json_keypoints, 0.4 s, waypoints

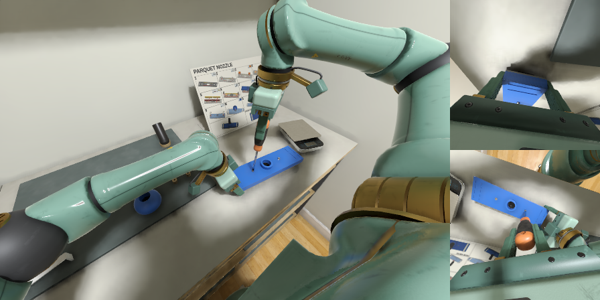R 386 -320 209, 0 0 -100, -46 89 0, 31. L 400 -241 26, -7 -43 -90, 99 -15 0, 79. Base. Head -37 44. Camera 189 -49 449, 57 -43 -70, -60 -80 0
{"right": {"points": [385.6, -320.2, 328.9, 397.7, -342.5, 208.9, 374.3, -297.3, 208.9]}, "left": {"points": [407.8, -189.6, 134.6, 448.6, -248.3, 26.2, 350.4, -233.2, 26.5]}, "base": [0.0, 0.0, 0.000], "head": [-0.642, 0.771]}

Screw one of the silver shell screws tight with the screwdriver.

{"right": {"points": [385.2, -317.2, 327.3, 376.4, -336.7, 207.4, 394.5, -298.9, 207.3]}, "left": {"points": [407.9, -189.7, 134.1, 443.8, -247.6, 25.7, 355.4, -234.2, 26.1]}, "base": [-0.2, -0.2, 0.000]}
